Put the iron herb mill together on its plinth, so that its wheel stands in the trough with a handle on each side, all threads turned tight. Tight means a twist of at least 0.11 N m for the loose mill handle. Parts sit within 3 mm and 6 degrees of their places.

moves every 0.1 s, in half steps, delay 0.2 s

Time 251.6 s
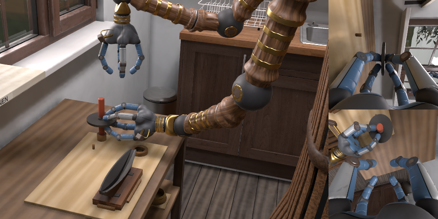C526 R470645635500600499485501599059t500460679i540500678m500539679r461500678e571602649 L459686603402506519482429431024t500521679i522500679m500477679r479500679e568616519

R540492565e532506519 Lt500501500i494500500m500505500r506500500
R526494544 Li494500499m500505500r501500499
R514496521 L499500498i499500499m500505500
R506496504 Lt500498499i496500498m500502499r505500498
Lt500489495i486500492m500512493r517499492
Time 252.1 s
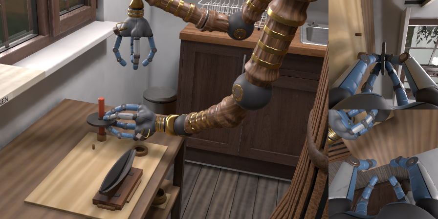C526 R479644650499600499485501599059t500460679i540500678m500539679r461500678e579604652 L459686603402506519482429432017t500520679i516500680m500483679r481501680e568616519

R501498497 Lt500482491i475500485m500521486r527499485
Lt500480488i471501480m499527481r531498480
Li472503481m497525483
Lm496523484
Li472504481r530497480
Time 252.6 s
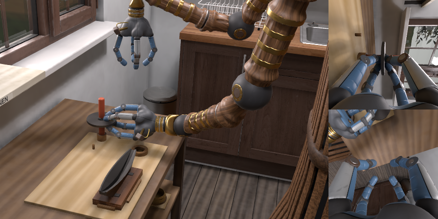C526 R480644650500600499485501599059t500460679i540500678m500539679r461500678e579604652 L459686603402506519482429432008t500516678i514498678m502487677r485502679e567616519

Lr530496480
Lm495523485
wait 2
Li472505481r529495480
hold
Li472506481m494522485
hold
L501492497
L501472497
R502496495 L502448493i472507481m493522485r530494480
L504424482502500499500t501485491i471509481m492523484r527493482
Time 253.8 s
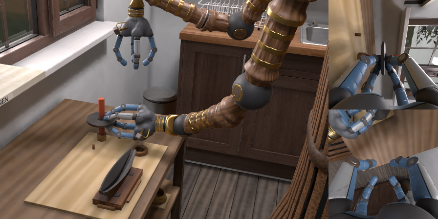C526 R479644650500600499485501599059t500460679i540500678m500539679r461500678e579604652 L459686603402507519482429432008t500515677i514498678m502487677r485502679e568616518

L510420467500500494500
R503498497 L510442456496500482500
L509466454493502473500t501486491i471510480r527492481
L510476450491502469500
L511478441491502469500
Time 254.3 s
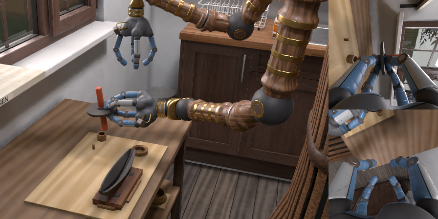C526 R480644650500600499485501599059t500460679i540500678m500539679r461500678e579604652 L461671596404520519473430434007t500514677i514497679m502487677r487502678e582620499

L514480436493502468500t501485490m491523484r527491481
L515480433493502468500t501485490i471511479r527490481
L514478431491502467500t501486490
L515478427490504465500t501486491i471512479m490523484
L514478419490504459500t501486491r527489481
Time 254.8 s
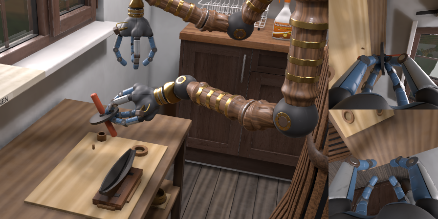C526 R479644650500600499485501599059t500460679i540500678m500539679r461500678e579604652 L465667579416551518450438440007t500514677i514497679m502487677r487502678e592619487

L515480414489502455500t501486491
L515478414489502455500t502486491
L515478414489502455500t502486491i471513479r527488481
L515480414489504455500t502486491m489523484
L514480413488504453500t502486491
